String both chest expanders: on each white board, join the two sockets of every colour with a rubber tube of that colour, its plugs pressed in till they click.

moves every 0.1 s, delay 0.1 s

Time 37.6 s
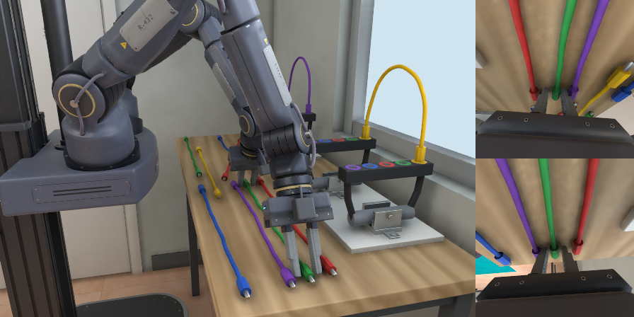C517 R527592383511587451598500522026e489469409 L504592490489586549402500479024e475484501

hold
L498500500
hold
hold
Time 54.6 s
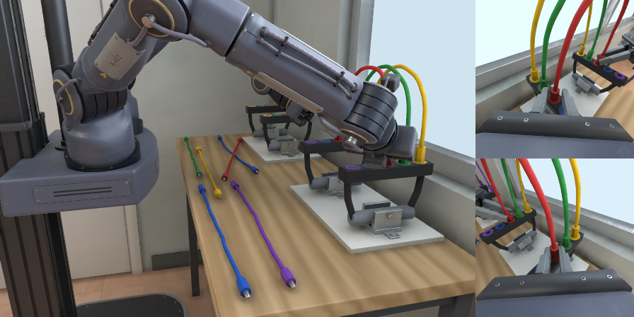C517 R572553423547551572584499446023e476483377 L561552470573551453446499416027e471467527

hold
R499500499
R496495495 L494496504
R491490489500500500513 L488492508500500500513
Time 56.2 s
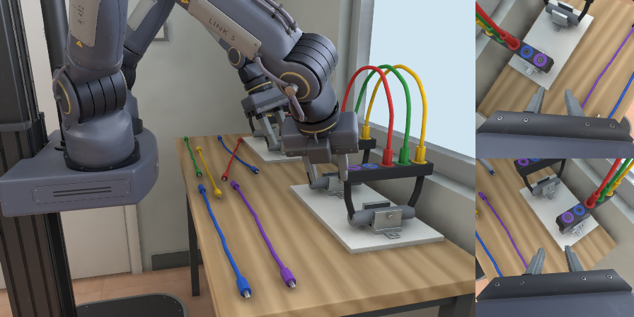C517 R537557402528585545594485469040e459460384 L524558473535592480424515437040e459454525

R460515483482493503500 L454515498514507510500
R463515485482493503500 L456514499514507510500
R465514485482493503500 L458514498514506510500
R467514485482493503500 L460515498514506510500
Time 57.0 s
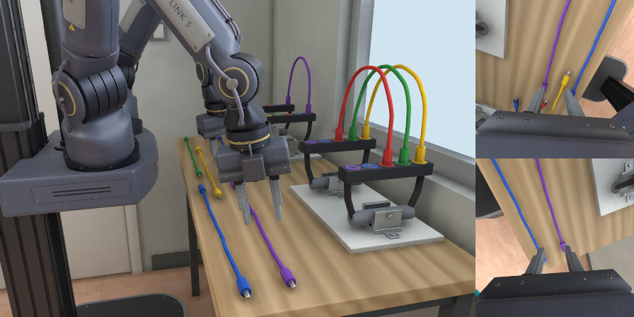C517 R508570388515599500599485498040e452449394 L490571472507599516410513459040e456456509

R481512491482492503500 L475511500512505509500
R484512491481492504500 L478511500512505509500
R487511492481493503500 L482510501511505508500
R491510493482493503500e526506518 L486509502511505508500
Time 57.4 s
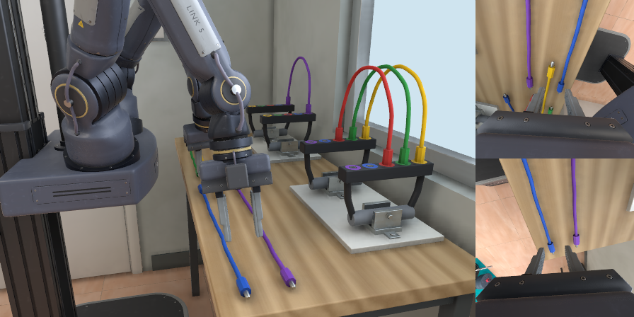C517 R500576384512596475599491513040e458448401 L480576471496594533405507469040e457462500

R495508495482493503500e527510515 L490508502511505508500
R498508495482493502500 L493508501510505507500
R500504497487495501500 L496505502507503505500
hold
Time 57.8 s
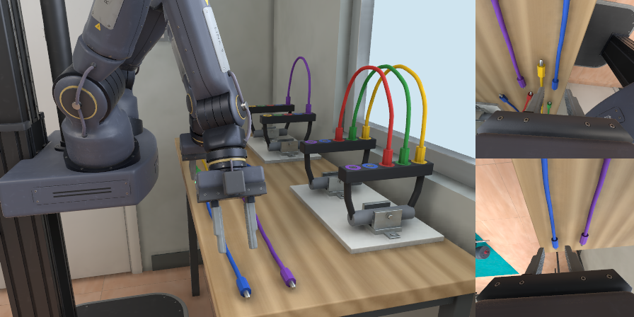C517 R498580382512588454597500524040e470452408 L476580472489587548403501476040e459470492

R499499500
hold
R499500500500500500487 L499500501500500500487
R501508492 L497508509
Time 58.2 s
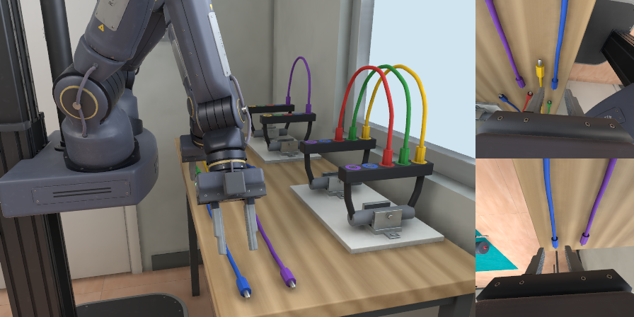C517 R499580382512587452597501524040e472453409 L476580472488586549403500476040e460471491

R504519482500500499500 L494519520
R504525480 L494524521
R502523487 L495523514499500499500
R500516495 L497516507
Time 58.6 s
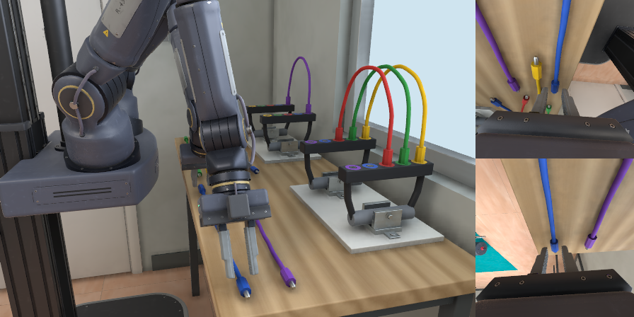C517 R500588375512587452597500524027e478459406 L475588479488586549403500476027e462473491

R499509499 L498509503
L499504501
hold
hold
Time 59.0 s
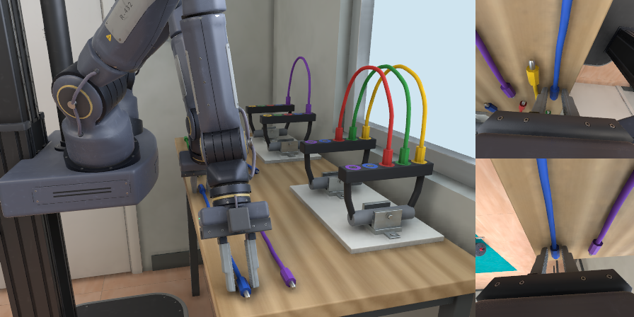C517 R500592374512587452597500524027e482463404 L474592480488587548403500476027e463475490

R500500500500500500473 L500499500500500500473
hold
L499500501
hold
R499500500
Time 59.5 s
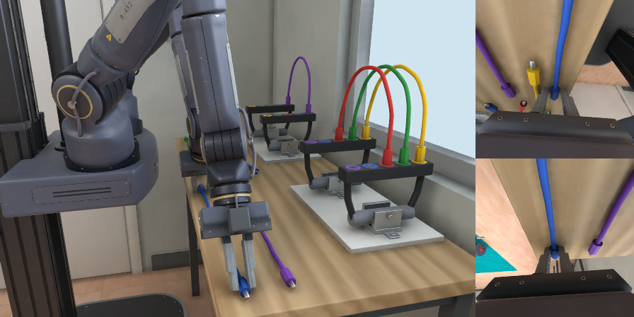C517 R500592374512587452597500524016e482463404 L474592480488587548403500476024e463475490

hold
hold
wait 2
R499492500 L499492501
R499483502 L499483502499500499500
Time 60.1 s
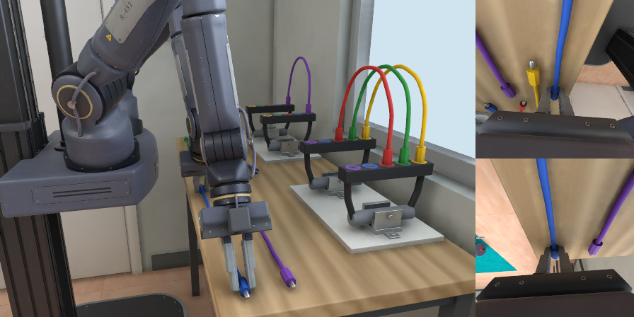C517 R500592374512587452597500524015e482463404 L474592480488587548403500476015e463475491

R498474511503502499500 L498475510494497495500
R496470521507503499500 L497471519488494492500
R497469530509503499500 L499470527486493490500
R500469537509503498500 L502470532485493489500
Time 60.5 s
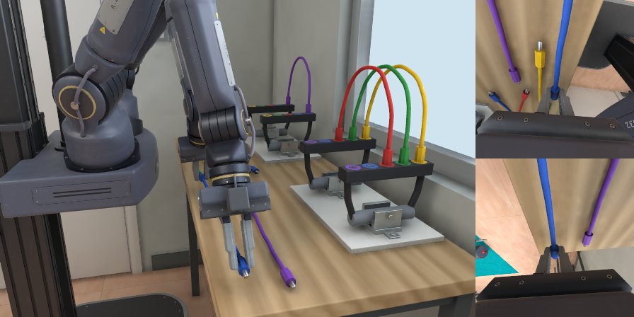C517 R500583378512589456597498522015e473454407 L474583484492591540404504472015e459464499

R503471544510504498500 L505472536485493489500
R505472549511504499500 L507473540486494489500
R507475551510504499500 L509476542487494490500
R508477553510504499500 L512477544487494491500
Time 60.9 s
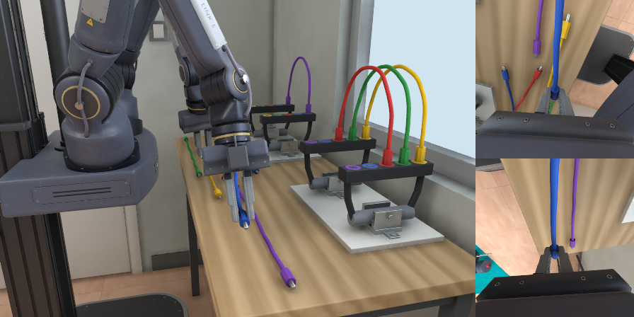C517 R501570396512594468598493516015e458445409 L476571499504598519409512461015e448448522

R509480554510504499500 L513480544488495492500
R510481554510504498500 L513481544489495492500
R511483555510504498500 L514483544490495492500
R511484554510504499500 L515484544490495492500
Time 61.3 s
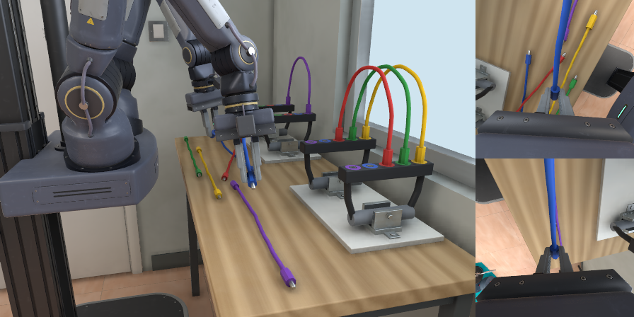C517 R506561419513597481599489509015e453443411 L482562517516599501414514451015e435441546

R512485555510504499500 L517485544490495492500
R513486556510504498500 L517485544491495492500
R514488556510504498500 L518487544491496493500
R514489555511504498500 L517488544491496494500
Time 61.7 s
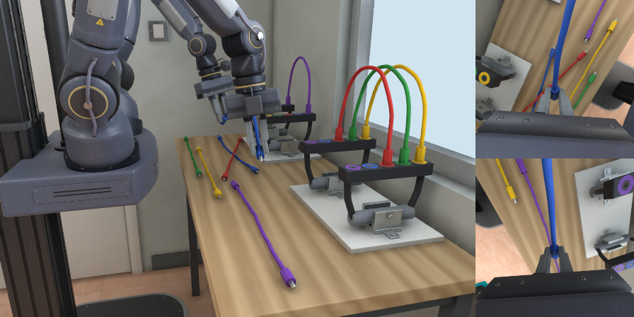C517 R511555442514599494599486502015e456443414 L489555536527596489420516442015e423442561

R514489556511504498500 L518488544492496493500
R513489554510504498500 L518489542492497493500
R514490555510504498500 L519490542492497494500
R516491556511504498500 L519491542492496494500
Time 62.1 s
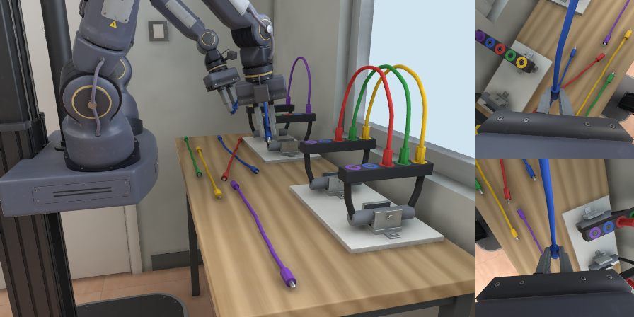C517 R518550466517598507598484493015e462444420 L497551555537591479425515436015e418444570

R516492555511504498500 L519492540492496494500
R515491555512504498500 L520491540492496494500
R516492555512504498500 L521492539492497494500
R516493555512504498500 L521492539492497493500
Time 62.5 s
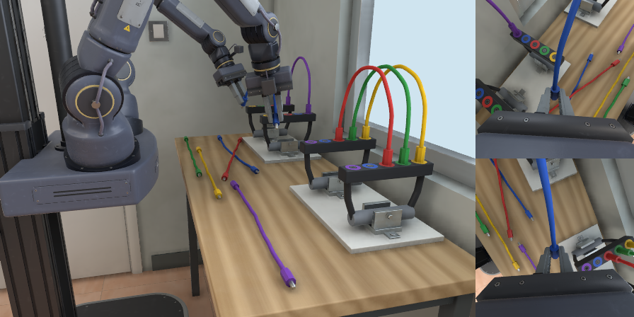C517 R525547490520596521597483484015e470447428 L506547572545584470430513430015e419449578

R517493555513505498500 L521493537493496493500
R517493556514505498500 L522493537493496494500
R517494554514505497500 L523494534492496494500
R517495553514506497500 L523494533492496494500
